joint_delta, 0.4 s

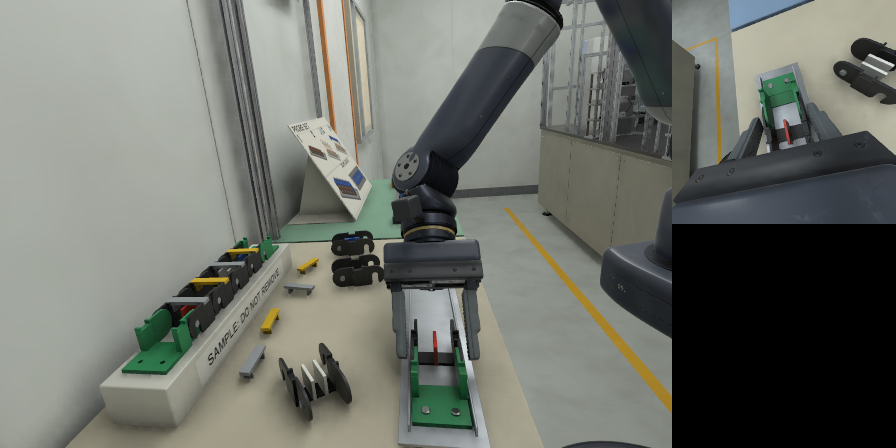R joints 8 44 98 62 50 52, 515 91 911, 20 65 -73, 95 -30 0, 66. Torso joints 523. Base. Camera 641 442 1179, -8 -95 -30, -99 12 -11

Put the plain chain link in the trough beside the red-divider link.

R530438515479507566500 B500500500
